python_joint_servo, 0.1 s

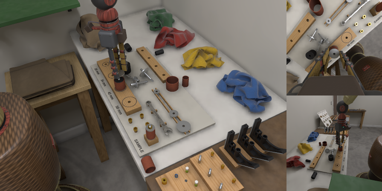R joints -6 12 20 111 -1 36 49, 514 52 128, 1 -1 -100, -67 -74 0, 38. Torso joints 247. Base. Camera 310 -681 705, 27 67 -69, 90 -43 -7
arm.servo_j([-0.110, 0.205, 0.354, 1.945, -0.020, 0.623, 0.862])
arm.gripper.move(0.038)
torso.move(0.247)
base.move(0.000, 0.000, 0.000)

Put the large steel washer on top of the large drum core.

arm.servo_j([-0.119, 0.205, 0.360, 1.951, -0.003, 0.614, 0.834])
arm.gripper.move(0.033)
